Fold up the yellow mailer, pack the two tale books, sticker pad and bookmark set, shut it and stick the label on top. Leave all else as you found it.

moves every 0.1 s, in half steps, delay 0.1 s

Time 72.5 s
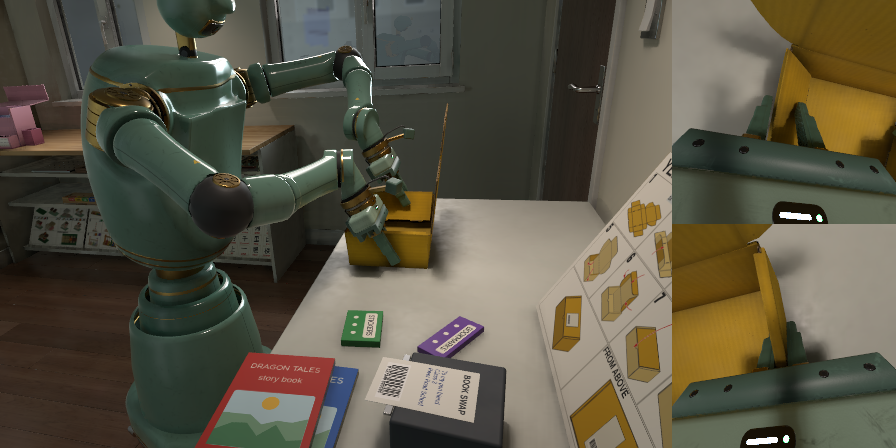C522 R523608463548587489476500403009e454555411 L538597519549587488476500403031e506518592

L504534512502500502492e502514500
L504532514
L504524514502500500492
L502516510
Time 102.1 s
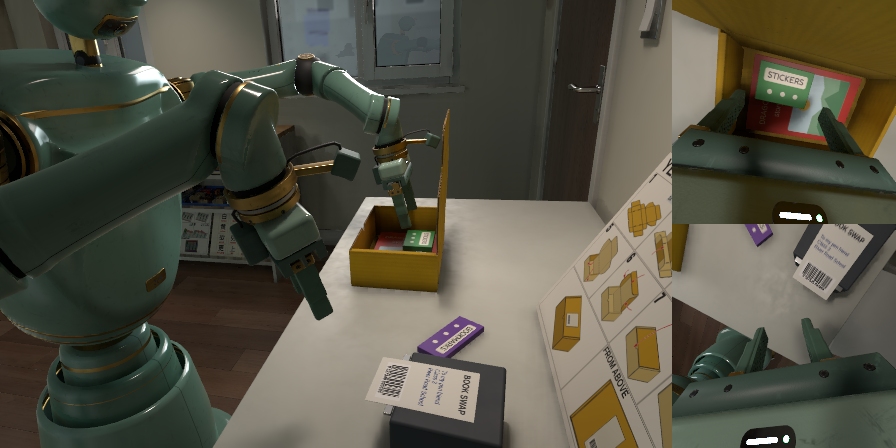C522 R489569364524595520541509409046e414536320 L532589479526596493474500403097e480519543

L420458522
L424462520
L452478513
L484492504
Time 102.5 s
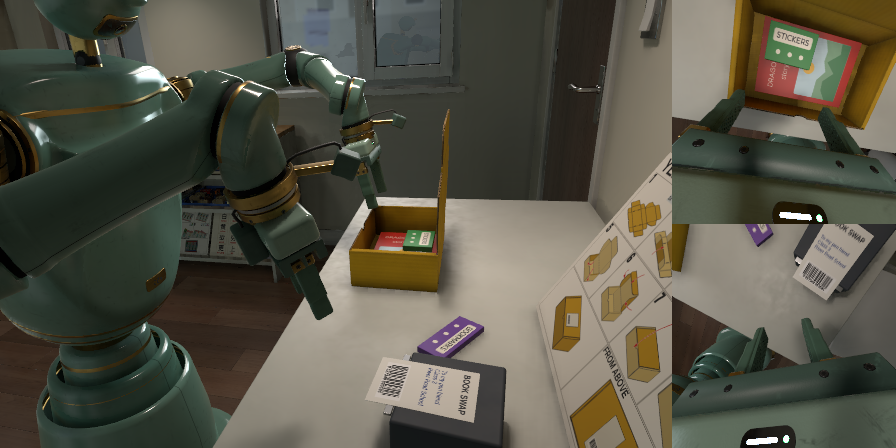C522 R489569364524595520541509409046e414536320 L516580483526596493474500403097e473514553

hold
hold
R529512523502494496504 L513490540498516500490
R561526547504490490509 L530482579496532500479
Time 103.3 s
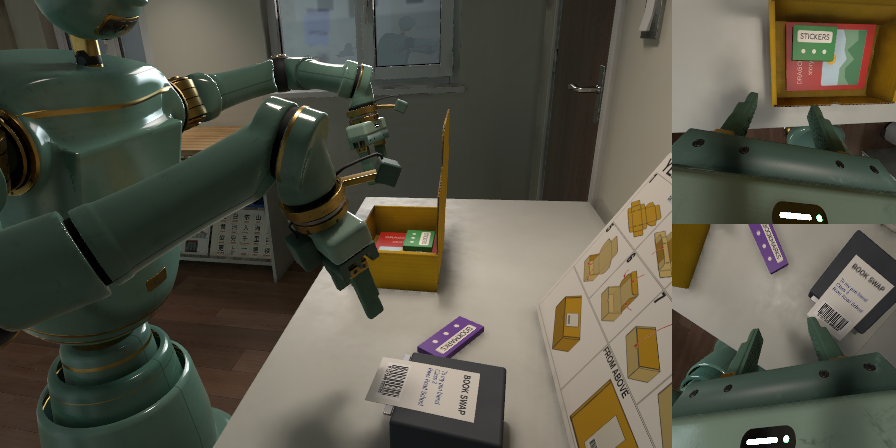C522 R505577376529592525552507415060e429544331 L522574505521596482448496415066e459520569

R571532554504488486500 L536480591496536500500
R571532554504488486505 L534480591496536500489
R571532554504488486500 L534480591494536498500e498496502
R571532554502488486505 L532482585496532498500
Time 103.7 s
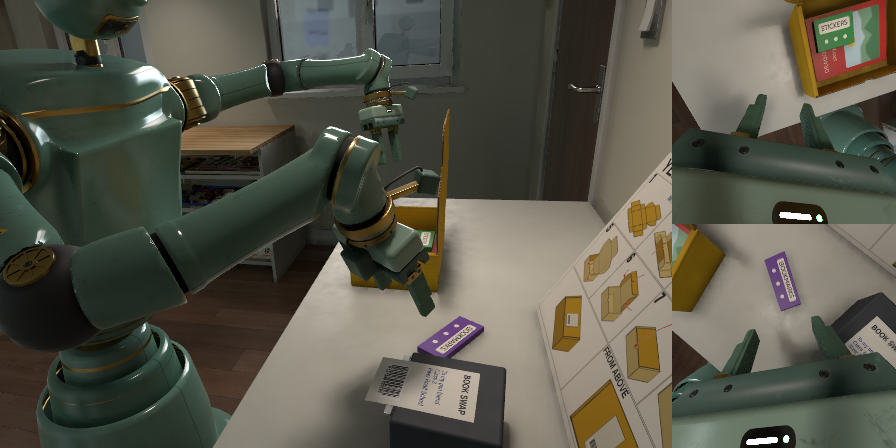C522 R521584388534589531560504420070e439551343 L530570526513596474426492433045e456521571

R571532554502488486500 L521486552498520498500
R565528551504488488500 L506494516
R539518531502492492500
hold
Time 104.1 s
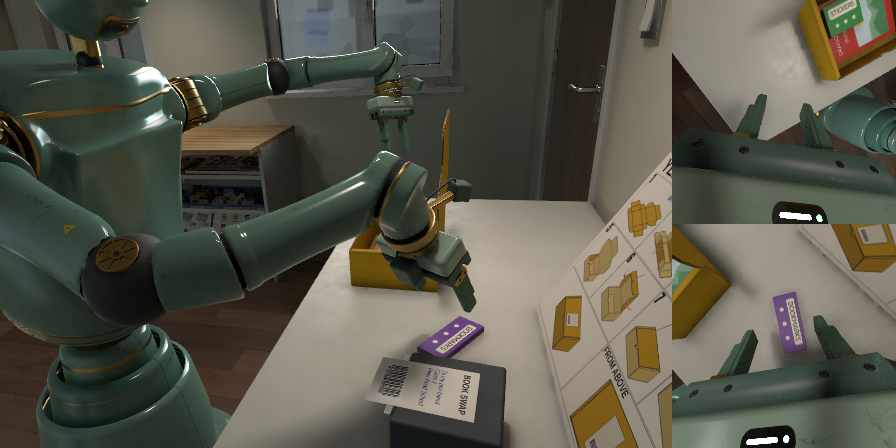C522 R535591398538586536567501426075e446553355 L534568536510595470419491443045e457521570

R500498500
R500498500500502498500
hold
hold
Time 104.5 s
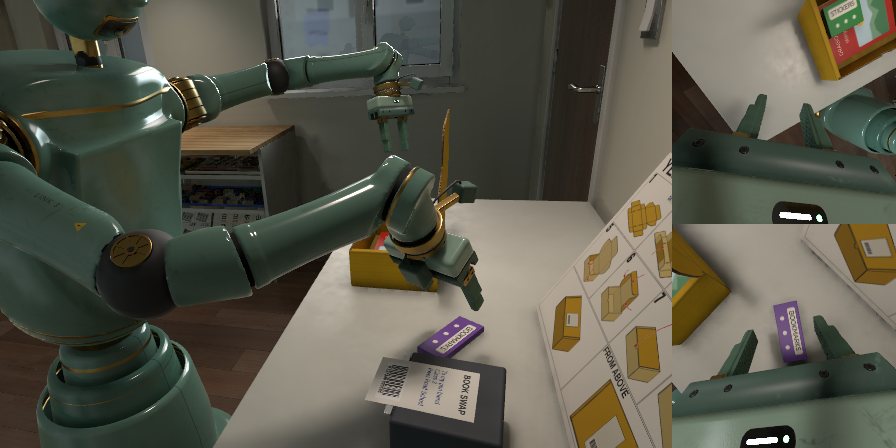C522 R536591400539585536567500426075e447553357 L534568536511595471419491442045e457521570

R500532500
R504562502
R504568502
R502556502
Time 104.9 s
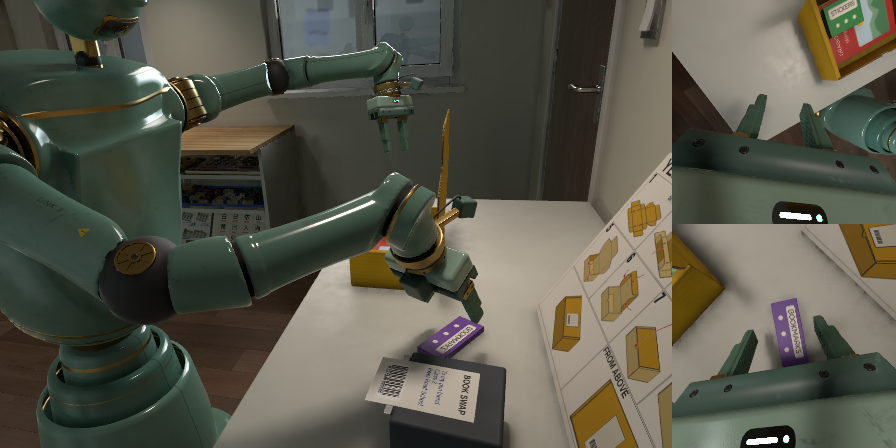C522 R537598400539585536568500426075e446556359 L534568536511595471419491442045e457521570

R500544500
R500532500
R500516500
hold
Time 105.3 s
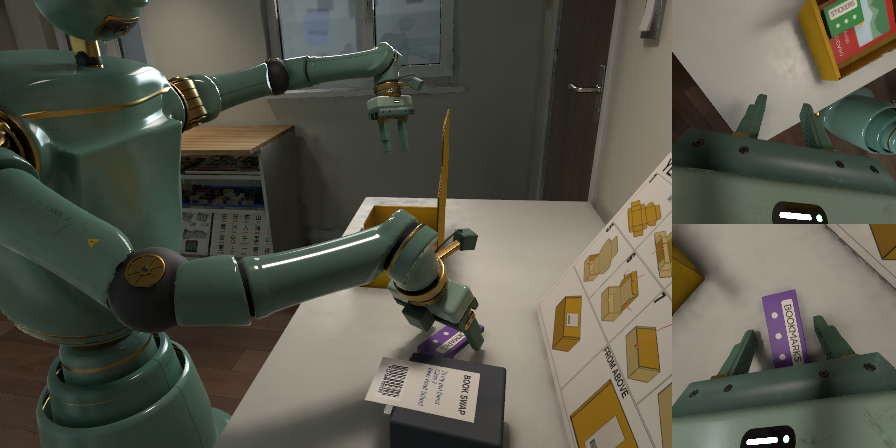C522 R537609400539585536567500426075e446561362 L534568535511595471419491442045e457521570

hold
R498498500500500500460
R500500500500500500460
R500500500500500500460
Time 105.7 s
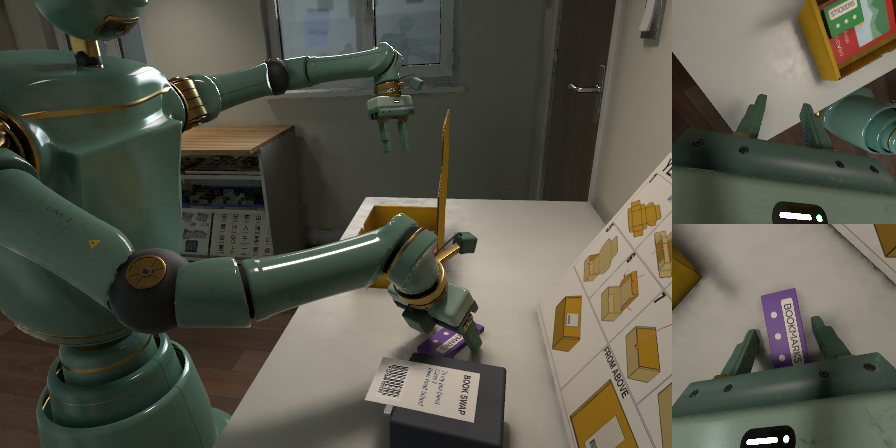C522 R537610400539585536568500426044e446561362 L534568536511595471419491442045e457521570

R500498500500500500460
R500498500500500500490
R498498500500500500490
R498496500500500500490
R498482500
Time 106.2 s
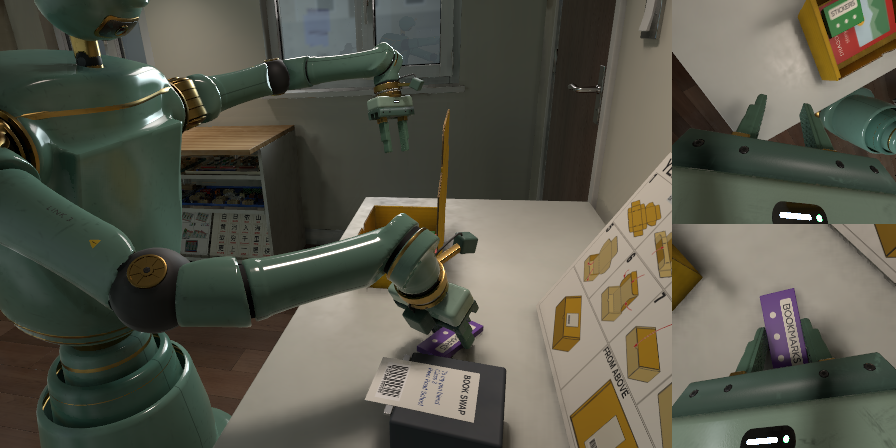C522 R537610400539585536568500426044e446561362 L534568536511595471419491442045e457521570

R500468500
R498462500
R494456500
R468442493500494500500
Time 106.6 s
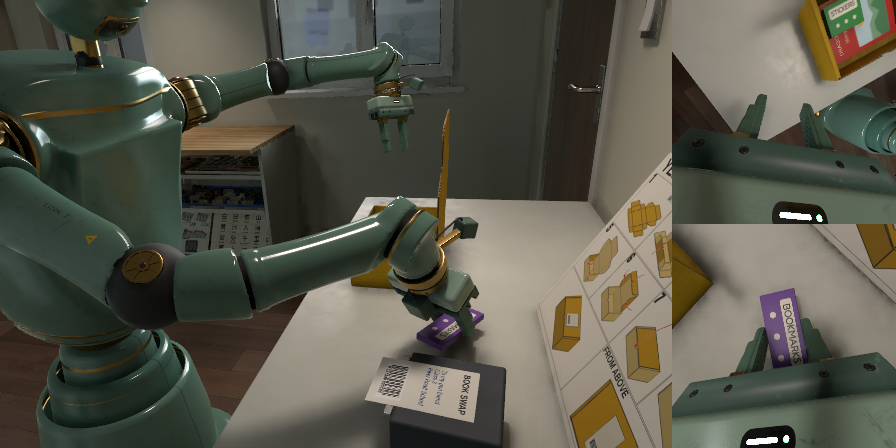C522 R537603400539585536568500426044e446559360 L534568536511595471419491442045e457521570

R440428487500488500500
R426428496500486500500
R426436510502484502500
R431454534500482502500
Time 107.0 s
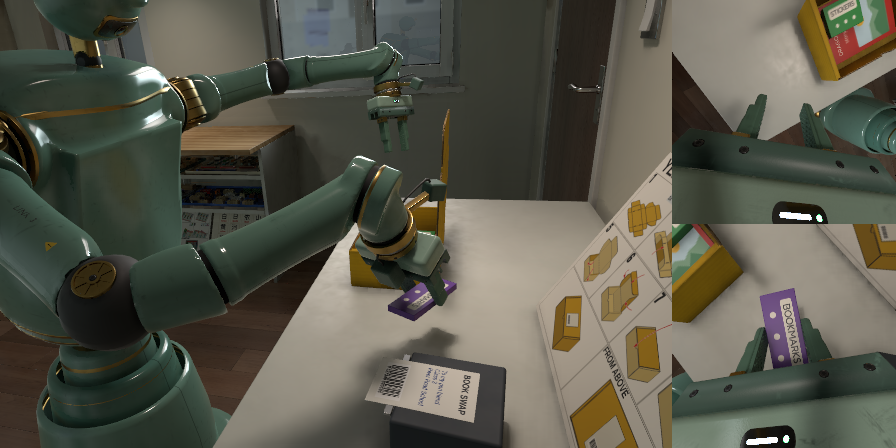C522 R522587400536585539574499433044e439556346 L534568535511595471419491442045e457521570

R435470555500480502500
R440484575500480502500
R448494591500478502500
R464500599500478500500
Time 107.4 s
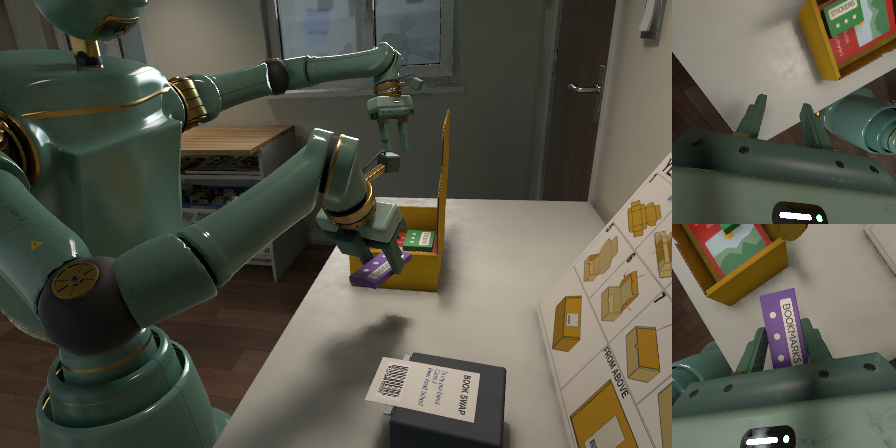C522 R511583413531585543582500443044e439555345 L534568535511595471419491442045e457521570

R480502602502480500500
R498504604502480500500
R512504606500480500500
R522504606500480500500
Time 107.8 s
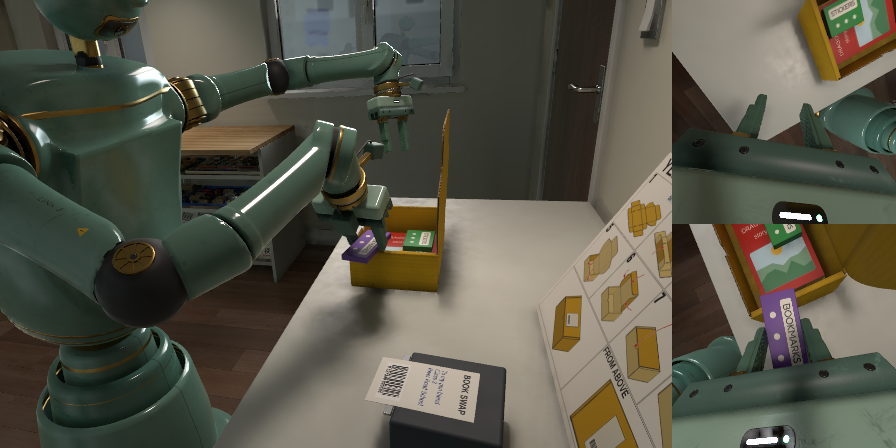C522 R509584439521585548591501459044e448555362 L534568535511595471419491442045e457521570

R524504605500480498500
R524504605500480498500
R524502597500482498500
R515500560
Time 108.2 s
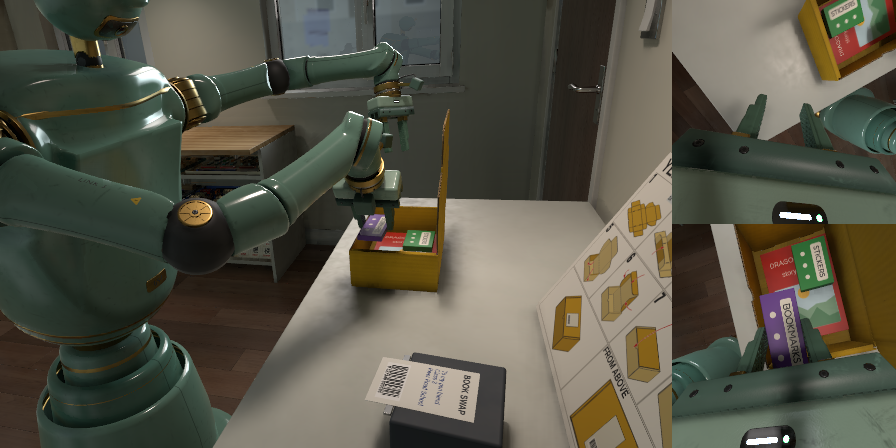C522 R514585459514585551596501472044e454553379 L534568535511595471419491442045e457521570

R504500520502498498500
hold
hold
hold
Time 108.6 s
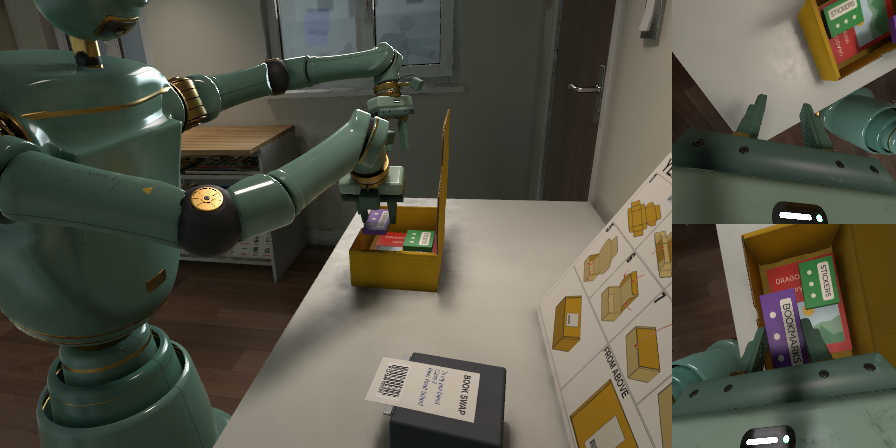C522 R515585464514585552597500474044e455551388 L534568535511595471419491442045e457521570

hold
R512534500
R522568499
R514572502
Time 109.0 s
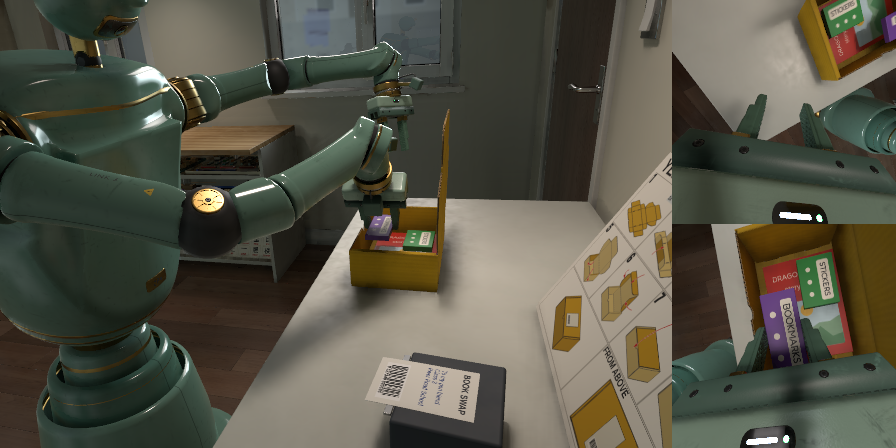C522 R517590464513585551597501475044e455552389 L534568535511595471419491442045e457521570

R504560500
R500544500
R498530500500500500513
R498514500
